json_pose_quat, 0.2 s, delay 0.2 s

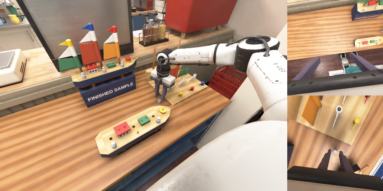R 516 -397 43, 0 0 -100, -97 -25 0, 35. L 433 270 517, 0 0 -100, 0 -100 0, 128. Base. Head -32 44. Camera 139 -44 547, 61 -38 -69, -53 -85 0
{"right": {"position": [0.516, -0.397, 0.043], "rotation": [0.000, -0.790, 0.613, 0.002], "gripper": 0.035}, "left": {"position": [0.433, 0.270, 0.517], "rotation": [0.001, 1.000, 0.001, 0.000], "gripper": 0.128}, "base": [0.000, 0.000, 0.000], "head": [-0.563, 0.768]}

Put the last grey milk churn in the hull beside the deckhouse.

{"right": {"position": [0.515, -0.397, 0.009]}, "head": [-0.560, 0.766]}
